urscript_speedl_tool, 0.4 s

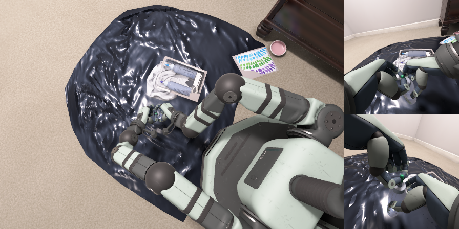R -80 1020 131, -54 82 -17, -31 -1 95, 23, tips 12 14 104, 12 62 105, 6 38 53, -8 36 46. L -82 976 127, 56 82 9, 16 0 -99, 0, tips 14 -31 90, 15 -50 92, 5 -37 56, -8 -34 50. Camera 1122, -1 99 13, 100 1 0

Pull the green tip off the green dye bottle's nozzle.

speedl(in_tool([0.000, 0.000, 0.000, 0.00, 0.00, 0.00]), a=5) # right
rq_move(229) # right
set_thumb([0.000, 0.000, 0.000]) # right
set_index([0.000, 0.000, 0.000]) # right
set_middle([0.000, 0.000, 0.000]) # right
set_ring([0.000, 0.000, 0.000]) # right
speedl(in_tool([0.010, 0.000, -0.011, 0.00, 0.00, 0.00]), a=5) # left
rq_move(255) # left
set_thumb([0.000, -0.004, -0.001]) # left
set_index([0.000, 0.000, 0.000]) # left
set_middle([0.000, -0.003, -0.004]) # left
set_ring([0.000, -0.003, -0.004]) # left
